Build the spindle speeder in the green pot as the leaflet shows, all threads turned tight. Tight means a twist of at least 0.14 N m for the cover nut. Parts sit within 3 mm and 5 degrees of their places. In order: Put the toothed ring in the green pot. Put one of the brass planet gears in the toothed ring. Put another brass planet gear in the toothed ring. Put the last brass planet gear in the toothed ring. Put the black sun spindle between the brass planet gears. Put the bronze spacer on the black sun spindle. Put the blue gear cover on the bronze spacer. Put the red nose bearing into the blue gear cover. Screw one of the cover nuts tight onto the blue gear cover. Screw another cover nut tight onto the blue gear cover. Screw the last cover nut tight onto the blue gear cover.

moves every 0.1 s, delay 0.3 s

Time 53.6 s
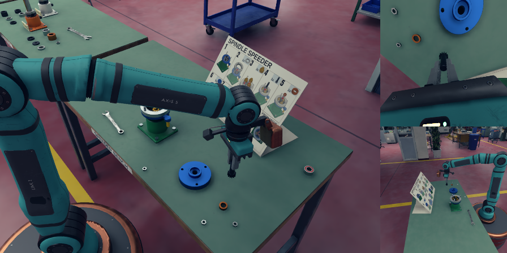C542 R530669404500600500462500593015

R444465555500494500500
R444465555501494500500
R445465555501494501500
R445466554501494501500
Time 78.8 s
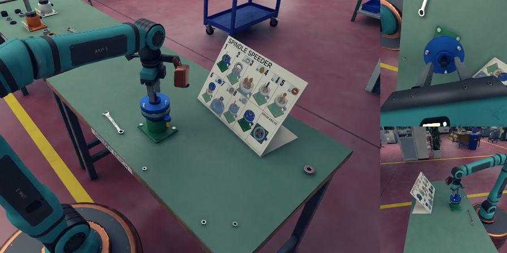C542 R471652464500600500522500598051

R570507452
R571509452
R572510452499498499500
R572511452499495499500
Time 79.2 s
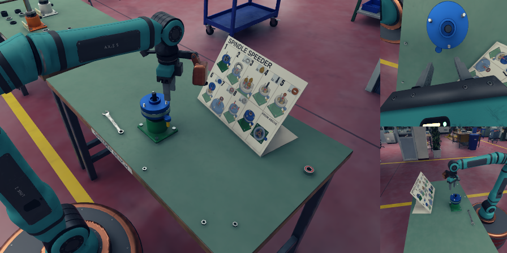C542 R490648451500600500522500598051

R572511453499490499500
R573511454500486499500
R574512457500482499500
R575514460500480500500
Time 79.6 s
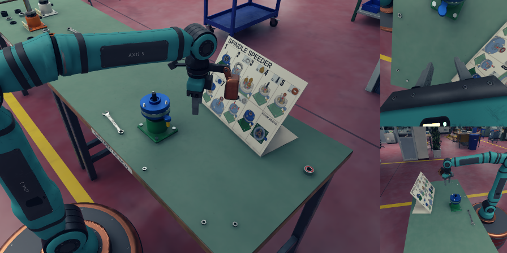C542 R514651436500600500519500598051

R576518464499478500500
R577521469499477499500
R578524474499476499500
R578526479500475499500
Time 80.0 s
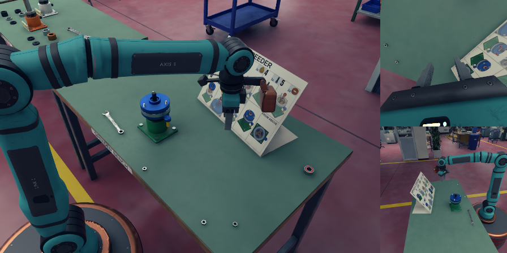C542 R541656421499600501496499600051

R579529483500476499500
R578531487500477499500
R577533490500479499500
R576534493500480499500
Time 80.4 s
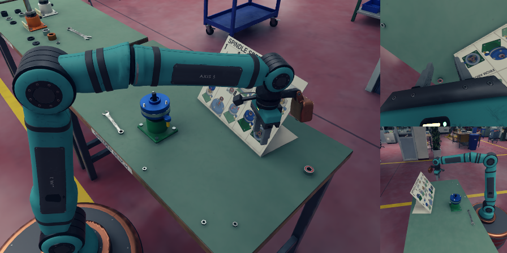C542 R563663415499600500472500596051

R569536494500483499500
R558537495500487499500
R541535496500491499500
R524530498
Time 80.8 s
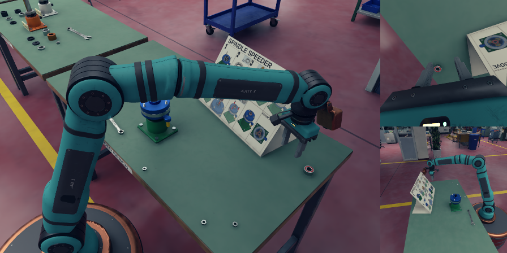C542 R589674411499600500450500587051

R511521499
R503511500
hold
hold
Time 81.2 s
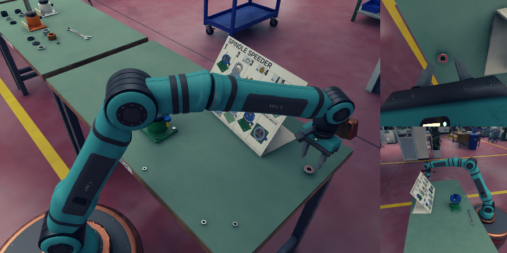C542 R602685410500600500442500581051

R499499500
hold
hold
hold
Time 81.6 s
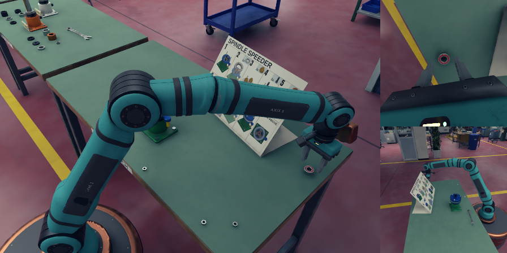C542 R603688410500600500442500581051

R499498501
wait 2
R498505501500500500493
R497512501
R497517501
R498516501
R498510500
R499504500
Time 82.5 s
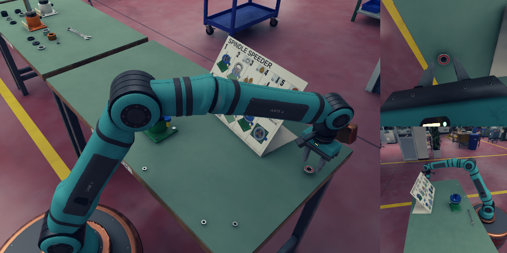C542 R603690410500600500442500581044

hold
hold
R499498500500500500460
R499498500500500500460
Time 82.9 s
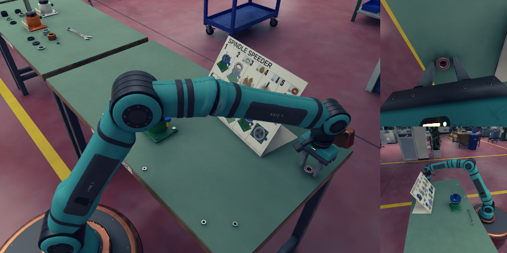C542 R603694411500600500442500581044

R499498500500500500460
R499498500500500500490
R499497500500500500490
R498488500500500500490
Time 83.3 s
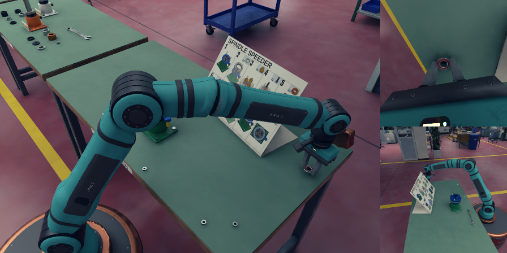C542 R603694410500600500442500581031

R494477499
R480463495
R464455491
R446453486
R434455484
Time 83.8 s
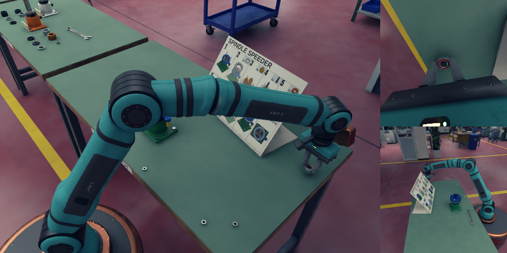C542 R601688410500600500442500581031

R426460484
R423463488
R421465497
R421467506
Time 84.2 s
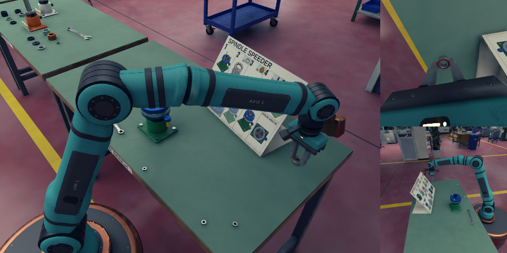C542 R582674405500600500442500581031

R421470517
R422473525
R424475534
R426477539
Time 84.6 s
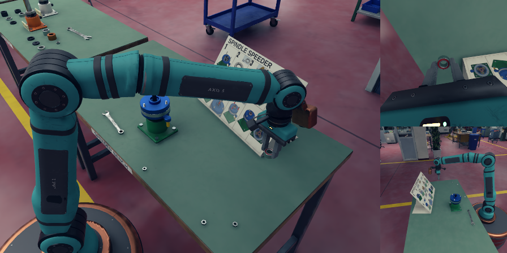C542 R557664406500600500442500581031

R428479545
R429481548
R430481550
R431481550
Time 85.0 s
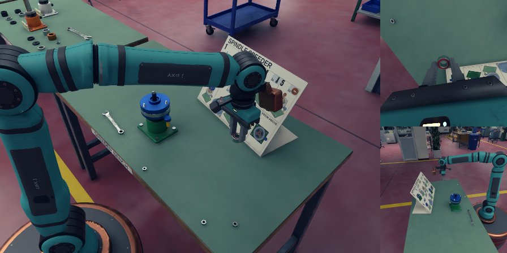C542 R533656417500600500442500581031

R432481551
R432482551
R432481552
R432481552
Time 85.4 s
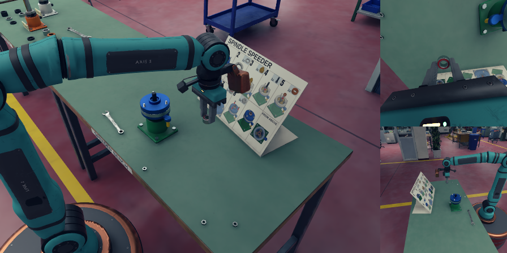C542 R510651433500600500442500581031

R433482553
R435484552
R441491548
R449498540
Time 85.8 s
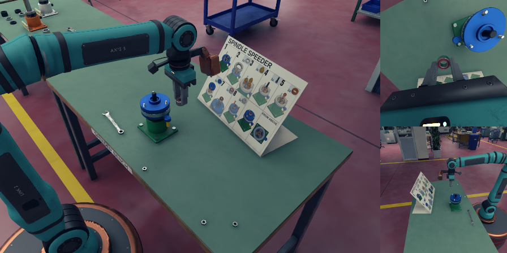C542 R489645450500600500442501581031

R464508529
R478513517
R490511509
R496506503500500500500
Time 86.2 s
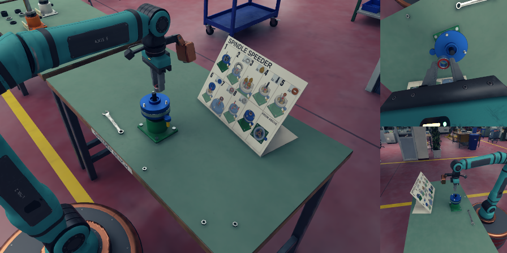C542 R471644463500600500442500581031

hold
hold
hold
hold
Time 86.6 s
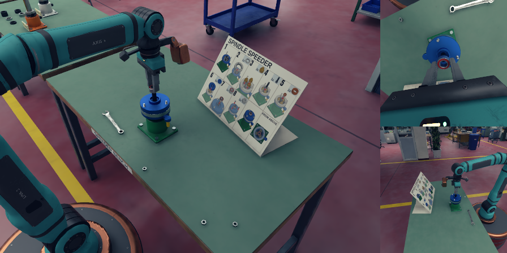C542 R469647465500600500442500581031

hold
R500499499
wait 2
R500501498
R500504498
R500506498
R499506499
R499506499
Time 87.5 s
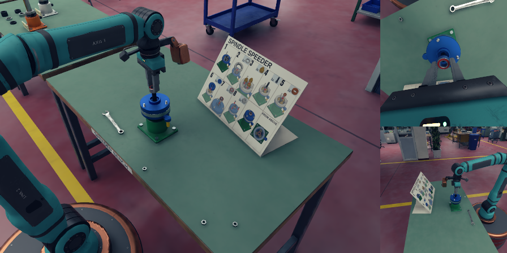C542 R469648465500600500442500581031

R499507499
R499507499
R500507499
R500507499
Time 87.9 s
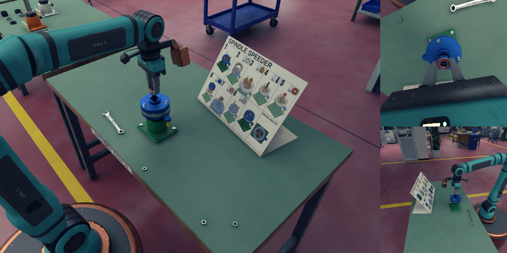C542 R469650465500600500442500581031

hold
hold
hold
hold
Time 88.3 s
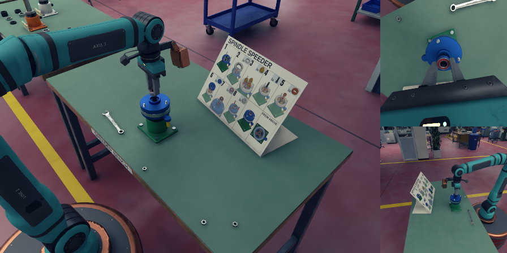C542 R469651465500600500442500581031

R500503499500500500510
R500500499500500500507
R499495499
R499490499
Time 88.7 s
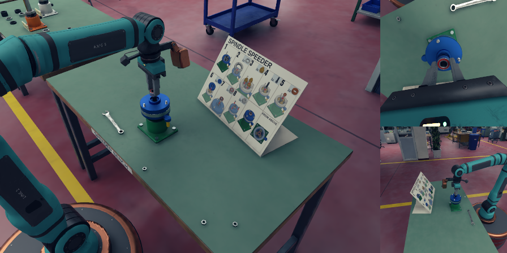C542 R469652465500600500442500581041

R499490499
R499490499
hold
R499495499
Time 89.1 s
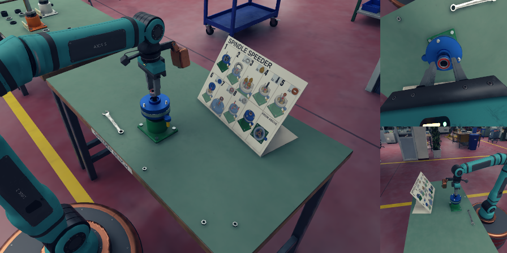C542 R469650465500600500442500581038

hold
hold
hold
R500499499500500500482
